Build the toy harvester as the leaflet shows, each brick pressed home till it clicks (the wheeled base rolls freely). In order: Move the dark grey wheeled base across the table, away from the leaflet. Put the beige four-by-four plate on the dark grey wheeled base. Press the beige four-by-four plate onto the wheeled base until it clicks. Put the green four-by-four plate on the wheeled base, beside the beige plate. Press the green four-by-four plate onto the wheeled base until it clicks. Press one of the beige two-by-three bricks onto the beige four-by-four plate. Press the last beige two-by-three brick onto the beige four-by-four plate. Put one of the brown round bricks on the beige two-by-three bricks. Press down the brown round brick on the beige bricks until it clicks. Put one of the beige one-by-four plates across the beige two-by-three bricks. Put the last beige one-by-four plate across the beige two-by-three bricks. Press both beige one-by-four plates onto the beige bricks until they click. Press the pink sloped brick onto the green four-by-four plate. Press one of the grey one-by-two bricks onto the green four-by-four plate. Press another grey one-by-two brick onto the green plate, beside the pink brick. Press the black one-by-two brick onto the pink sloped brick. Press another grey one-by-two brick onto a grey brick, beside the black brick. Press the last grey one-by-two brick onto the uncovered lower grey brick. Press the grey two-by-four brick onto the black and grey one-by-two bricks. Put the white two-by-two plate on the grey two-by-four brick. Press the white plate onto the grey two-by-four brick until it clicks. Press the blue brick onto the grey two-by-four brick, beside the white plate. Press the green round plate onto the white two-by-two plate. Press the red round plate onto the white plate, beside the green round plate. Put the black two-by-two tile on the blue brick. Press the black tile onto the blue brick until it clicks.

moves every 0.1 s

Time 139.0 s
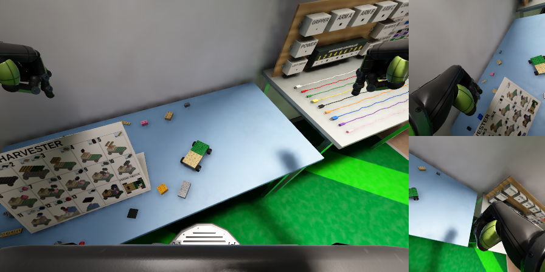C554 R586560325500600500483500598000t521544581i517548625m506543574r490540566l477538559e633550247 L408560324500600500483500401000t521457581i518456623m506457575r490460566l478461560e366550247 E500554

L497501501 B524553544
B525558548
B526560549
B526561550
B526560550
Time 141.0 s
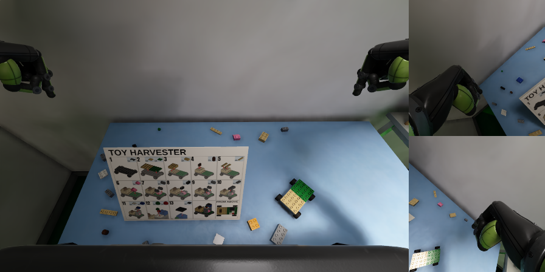C554 R587560325500600499483501598000t521544581i517548625m506543574r490540566l477538559e631550249 L409561324500600500483500401000t521457581i518456623m506457575r490460566l478461560e365550247 E500554

hold
Rt500500505i499506502m500500503
Rt498495525i499523505m499503518
Rt496473541i502543503m498519539l501501500
Rt495449537i503548499m499552546
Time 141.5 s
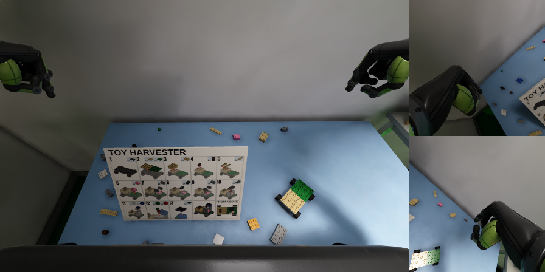C554 R587560325500600500483501598018t518532614i517579629m505551604r490540566l478539559e631550249 L409560324500600500483500401000t521457581i518456623m506457575r490460566l478461560e365550247 E500554

Rt496452520i505532497m501555533
Rt498467502i505519496m502544512l501500500
Rt499487497i504508498m501520500
hold
hold
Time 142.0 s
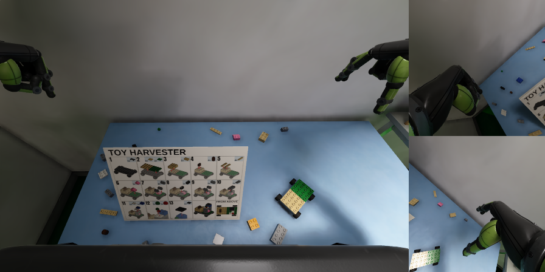C554 R587560325500600500483501598096t515488623i523606624m506606625r490540566l479539559e631550249 L409560324500600500483500401000t521457581i518456623m506457575r490460566l478461560e365550247 E500554

R493507503500498500500t500505501i500497501m500497500
R485516508500494500500t500516501i500486501m500488500
R476526514500490500500t500516501i500486501m500488500
R470532518500486500500t500512500i500489500m500488500
R467536520500483500500t500510500i500490500m500488500
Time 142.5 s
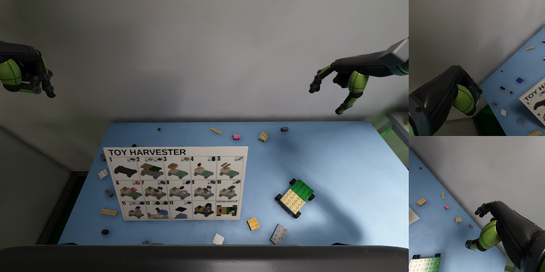C554 R576572332501600499466501594071t515505624i523591626m506592625r490540566l479539559e630554255 L409560324500600500483500401000t521457581i518456623m506457575r490460566l478461560e365550247 E500554

R466537520500481501500i500491500m500489500
R466537520501478501500t500507500i500499500m500499500
R467537520501477500500t500502500i500498500m500497500
R467538518501476500500t500504500
R466538516501475501500t500510499i500493499m500493499r500500497l500500498
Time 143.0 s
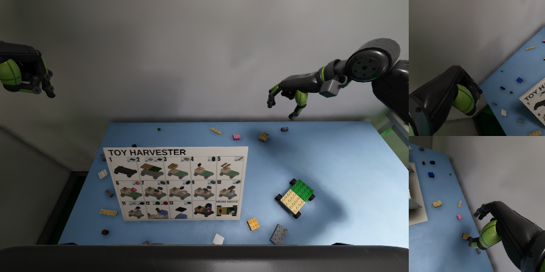C554 R557593343501600499430501571055t515513624i523583626m506583625r490540566l479539559e623565270 L409560324500600500483500401000t521457581i518456623m506457575r490460566l478461560e365550247 E500554

R465538513500474501500t500501500i500500499m500499500r499500500l500500501
R464539509500474500500t500496500i500499500m501500500r500500501l500500501
R464540505501474500500i500501500
R464540501501474501500e475519521
R464539496501475501500t500499500
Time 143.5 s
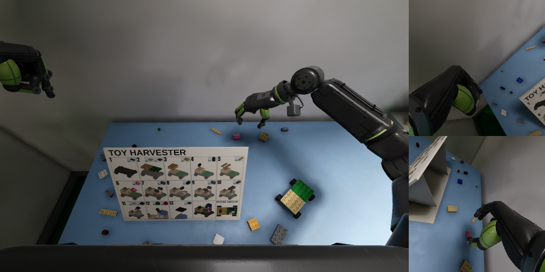C554 R538615346500600499405500530055t515512624i523582625m507582625r490540566l478539560e610578283 L409561324500600500483500401000t521457581i518456623m506457575r490460566l478461560e365550247 E500554

R465539493501475501500
R465540490500476500500
R465540489500478500500
R465539490501480501500
R466539490501482501500
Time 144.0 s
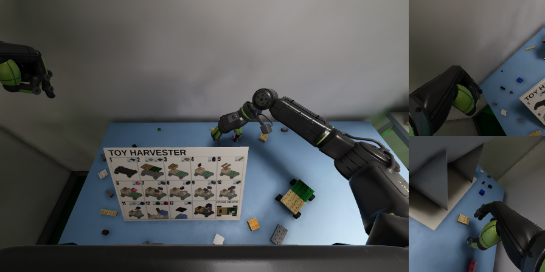C554 R518637342500600500401500489055t515512624i523582625m507582625r490540566l478539560e594589291 L409561324500600500483500401000t521457581i518456623m506457575r490460566l478461560e365550246 E500554

R469537491500486500500
R474533492500489500500
R484526494501494500500
R492519496
R498509498
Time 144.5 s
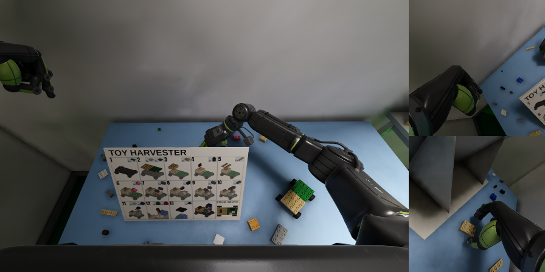C554 R508652339500600500403500475055t515512624i523582625m507582625r490540567l478539560e582596294 L409561324500600500483500401000t521457581i518456623m506457575r490460566l478461560e365550247 E500554

hold
hold
hold
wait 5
R502499499
hold
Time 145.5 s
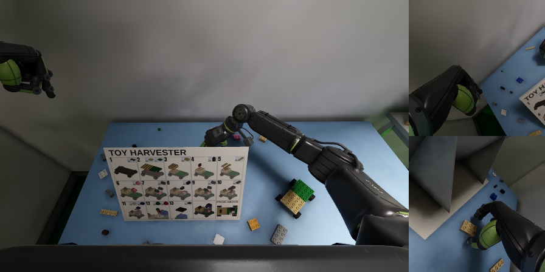C554 R509652339500600500403500476055t515512624i523582625m507582625r490540567l478539560e581596293 L409561324500600500483500401000t521457581i518456623m506457575r490460566l478461560e365550247 E500554

hold
hold
R501504499500499500500t500505500i500495500m499495500
R501509499
R501512499t500505500i500495500m500495500
R500512499t500504500i500495500m500495500
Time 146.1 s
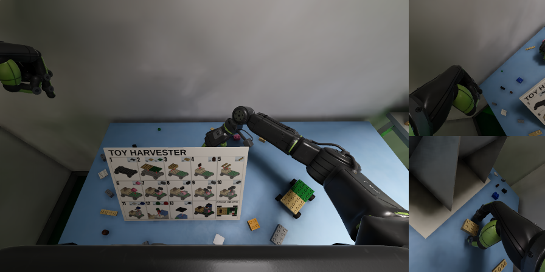C554 R509656339500600500403500475046t515516624i523577625m506577625r490540567l478539560e580597293 L409561324500600500483500401000t521457581i518456623m506457575r490460566l478461560e365550247 E500554

R500511499t500504500m500495500
R501509499t500504500i500496500m500495500
R501505499t500504500i500496500m500495500
Rt500504500i500496500m500495500
R501499499t500504500i500496500m500495500
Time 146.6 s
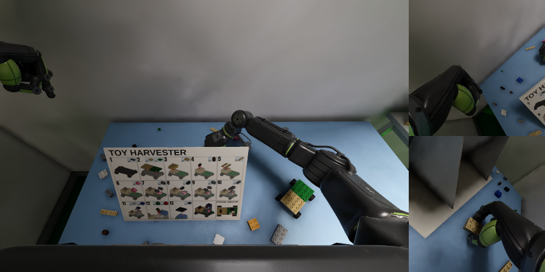C554 R509660339500600500403500475033t515522624i523571625m506570625r490540567l478539560e579599292 L409561324500600500483500401000t521457581i518456623m506457575r490460566l478461560e365550247 E500554

Rt500504500i500496500m500495500
Rt500505500i500496500m500495500
Rt499500500i500496500m500501500
Rt500506499i500499500m500498499r500500499l500500499
Rt501512497i500497499m500495498r500500497l501500497
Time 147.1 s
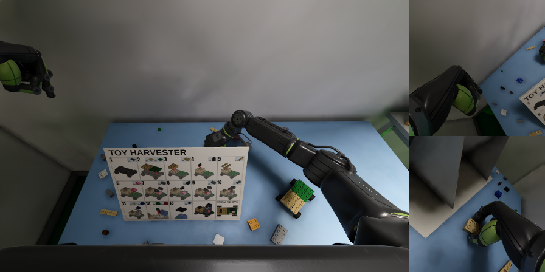C554 R509660339500600500403500475029t515523625i524567625m506567626r490540566l478539560e579599292 L409561324500600500483500401000t521457581i518456623m506457575r490460566l478461560e365550247 E500554

R501498499t502518495i499495498m500492497
R501489501i499493498r500500497
R501477503t501516496i499492498m499491497r500500497l501500497e505489507
R501465510r500500497
R501457516r500500497
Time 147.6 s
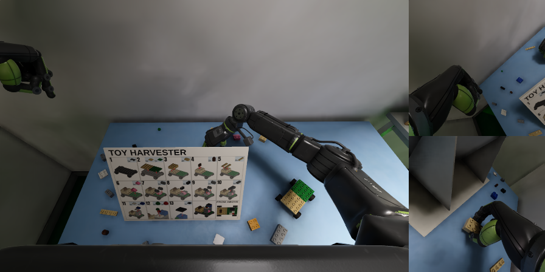C554 R509652341500600500403500475027t516526624i523568625m506567625r490540562l479539555e581595295 L409561324500600500483500401000t521457581i518456623m506457575r490460566l478461560e365550247 E500554

R500452521499499501500m500491497r500500497l500500498
R500451521
R500450518500500500500r500501497l500501498
R500449512
R501447504e502475511
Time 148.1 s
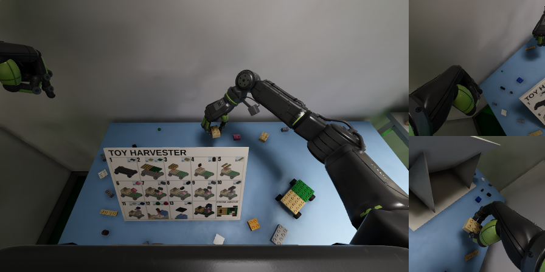C554 R509625351500600500403500474026t516525624i523568625m506567625r491540558l479540552e578583303 L409561324500600500483500401000t521457581i518456623m506457575r490460566l478461560e365550246 E500554

R501446496i499492498r499501499l500501499e506476508
R502448488e509479505
R501450482e510481503
R501453479r500501499l500501499
R501458479
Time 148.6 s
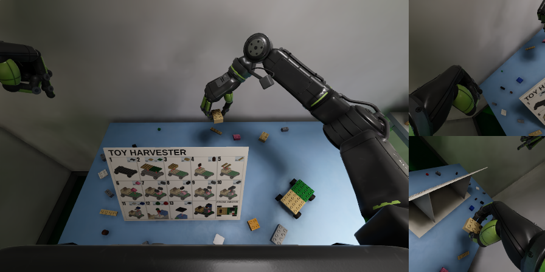C554 R509598345500600500403500475026t516525624i523568625m506567625r490541557l478541551e583572305 L409560324500600500483500401000t521457581i518456623m506457575r490460566l478461560e365550247 E500554

R501467482
R502475487
R502487493
R501495497
hold
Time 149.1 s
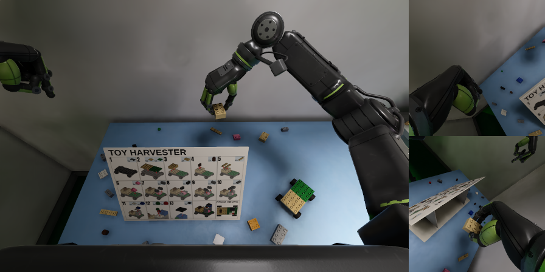C554 R509587339500600500403500474026t516525624i523568625m506567625r490542556l478542551e585568305 L409560324500600500483500401000t521457581i518456623m506457575r490460566l478461560e365550247 E500554

hold
B500500499
R501499499 B500500492
B500500478
B500499461
B499499447
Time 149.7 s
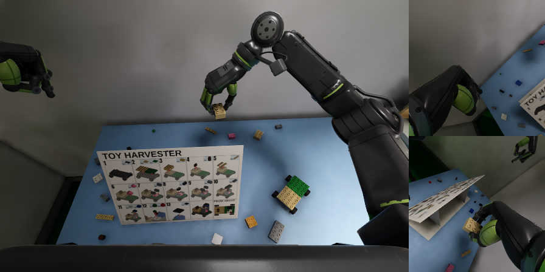C554 R509587339500600500403500474026t516525624i523568625m506567625r490542556l478542551e586568306 L409561324500600500483500401000t521457581i518456623m506457575r490460566l478461560e366550247 E500554

B499499438
B499499432
B499499430
B499499433
B500499440
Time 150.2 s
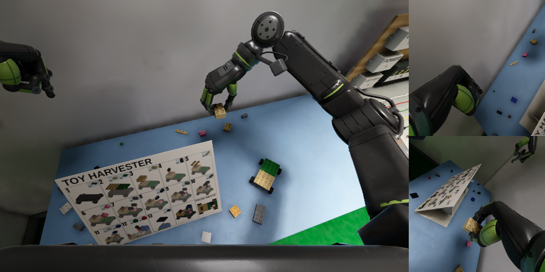C554 R509587339500600500403500474026t516525624i523568625m506567625r490542556l478542551e585568305 L409560324500600500483500401000t521457581i518456623m506457575r490460566l478461560e365550247 E500554

B500500450
B499500463
B499500479
hold
hold
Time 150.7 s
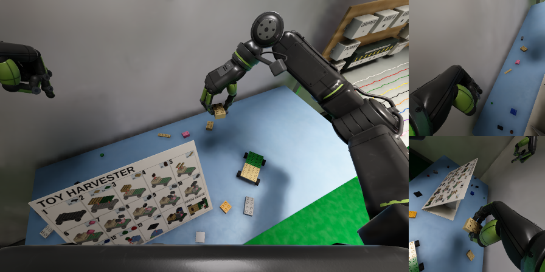C554 R509587339500600500403500474026t516525624i523568625m506567625r490542556l478542551e585568305 L409560323500600500483500401000t521457581i518456623m506457575r490460566l478461560e365550246 E500554

hold
hold
hold
hold
hold
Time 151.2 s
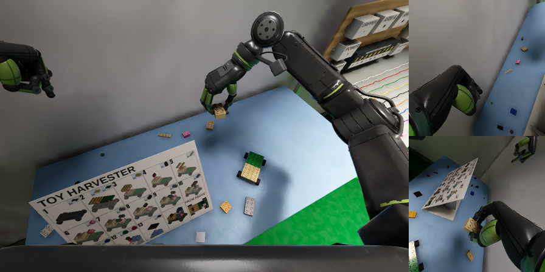C554 R509587339500600500403500474026t516525624i523568625m506567625r490542556l478542551e585568305 L409560324500600500483500401000t521457581i518456623m506457575r490460566l478461560e365550247 E500554

hold
R507507495500502500500
R514517491500504500500
R521527486500508500500
R527534482500512500500
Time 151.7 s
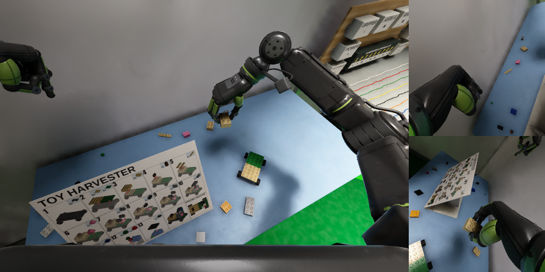C554 R515596335500600500401500483026t516525624i523568625m506567625r490542556l478542551e592572301 L409560324500600500483500401000t521457581i518456623m506457575r490460566l478461560e366550247 E500554

R530539480500515500500
R530540480500516500500
R530540480500517500500
R530540480500518500500
R530540480500519500500
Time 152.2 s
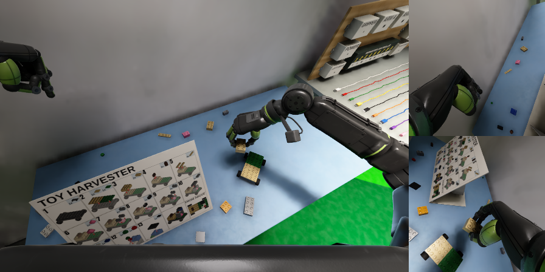C554 R531619325500600500401500515026t516525624i523568625m506567625r490542556l478542551e611581280 L409560324500600500483500401000t521457581i518456623m506457575r490460566l478461560e365550247 E500554

R530540480501518500500
R529540480501516500500
R529540481500515500500
R526538483500512500500e515492471
R521534485500509500500
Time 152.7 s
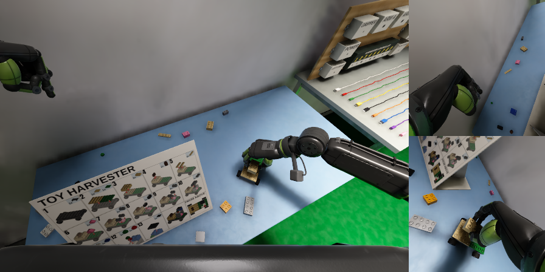C554 R545640316500600500409500541026t516525624i523568625m506567625r490542556l478542551e623580259 L409560324500600500483500401000t521457581i518456623m506457575r490460566l478461560e365550247 E500554

R514526490
R508518495
R503509498501500499500
hold
hold
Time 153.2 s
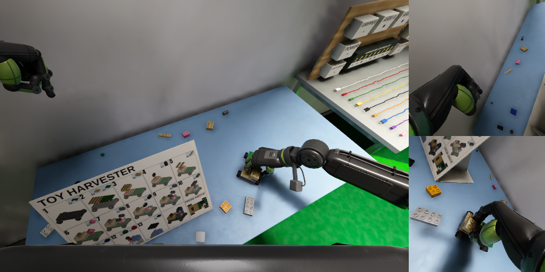C554 R548647314500600501410500544026t516525624i523568625m506567625r490542556l478542551e624580255 L409560324500600500483500401000t521457581i518456623m506457575r490460566l478461560e365550247 E500554

R500499499
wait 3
R500499499500499501500
R499500500500495502500
R499502500500494502500
R499503500
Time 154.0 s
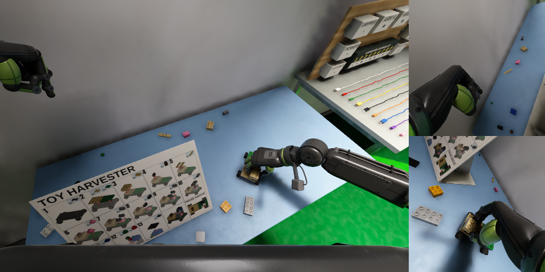C554 R548648314498600501408498538026t516525624i523568625m506567625r490542556l478542551e624580256 L409560324500600500483500401000t521457581i518456623m506457575r490460566l478461560e365550247 E500554

R500504500
R500503499
R501502499
R501503499
R500504499
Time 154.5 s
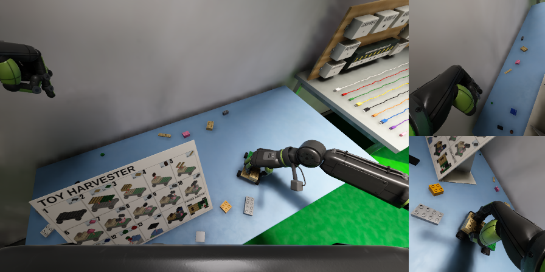C554 R548650314498600501408498538026t516525624i523567625m506566625r490542556l478542551e623581256 L409560324500600500483500401000t521457581i518456623m506457575r490460566l478461560e365550247 E500554

R500504499
R500499499
hold
hold
hold
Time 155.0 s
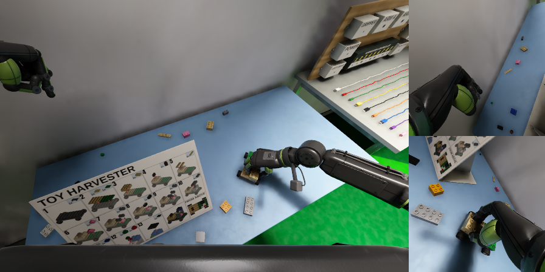C554 R548650314498600500408498538026t516525624i523567625m506566625r490542556l478542551e623581256 L409560324500600500483500401000t521457581i518456623m506457575r490460566l478461560e365550247 E500554

hold
hold
hold
hold
R501500499t501521494i499489497m500489496r500501500
R501502499t503535487i498482494m499483493r500501501l500500501
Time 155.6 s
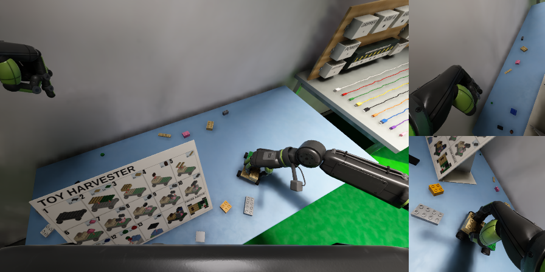C554 R548650314498600501408498538026t516525624i523567625m507566625r490542556l478542551e623581256 L409560324500600500483500401000t521457581i518456623m506457575r490460566l478461560e365550247 E500554

R500505499t504543480i497478492m499478490r500501500
R500508499i497478492
R500509498t505544479
R500510498l500500499
R500509499
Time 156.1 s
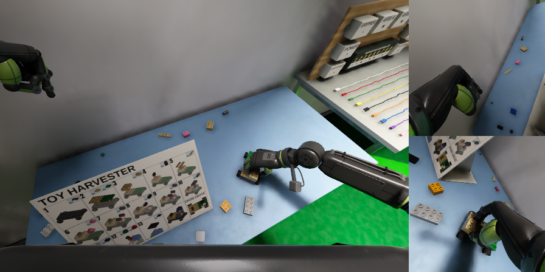C554 R548651315498600501408498539025t516526624i523566625m507565625r490543556l478542551e623582257 L409560324500600500483500401000t521457581i518456623m506457575r490460566l478461560e365550248 E500554

R500510499
R500511498
R500512498
hold
hold
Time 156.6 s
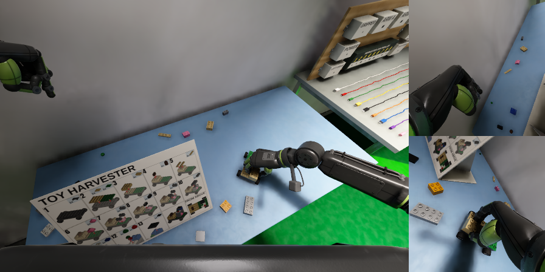C554 R548651315498600502408498539025t516525624i523566625m507565624r490543556l478542551e623582257 L409560324500600500483500401000t521457581i518456623m506457575r490460566l478461560e365550248 E500554

R501505498t503533488i499485496m498485494
R501499498t501510498i500496499m499495499
R501499499t500498500i500501500m500501500
R500499499t500496500i499503500m501503500
R500498499t500494500i499505500m501505500
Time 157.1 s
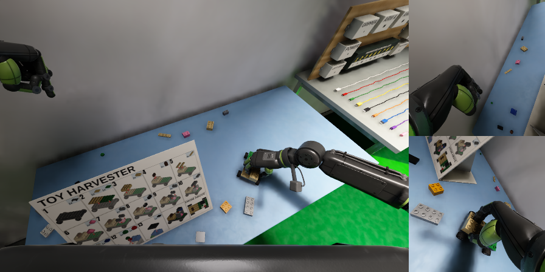C554 R548651314498600500408498538031t516522624i523568625m507568625r490543556l478542551e623582256 L409560324500600500483500401000t521457581i518456623m506457575r490460566l478461560e365550247 E500554

R500496499t500483499i500519500m500518499r500498504l500499501
R499489503t500480500i501522501m499522500r500499503l501498505
R495482508500501500500t499485500i501516500r500498507l501498504
R486483522500508500500t499494500l501499506
R478490536500515500500r500500504
